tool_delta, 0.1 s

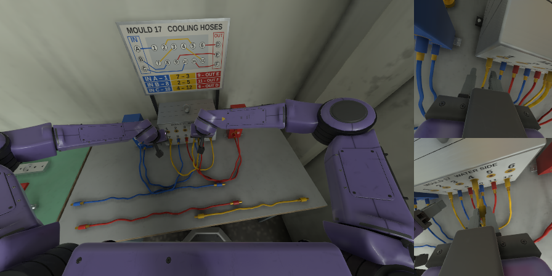R -41 518 412, -21 90 39, 98 17 14, 15. L -226 582 429, 6 91 42, 97 -16 20, 31. Base. Head 0 52. Camera 1537, 0 79 62, 100 0 0

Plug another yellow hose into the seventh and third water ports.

R509466500500500500485 L489446458513502484500 B500500500 E501499
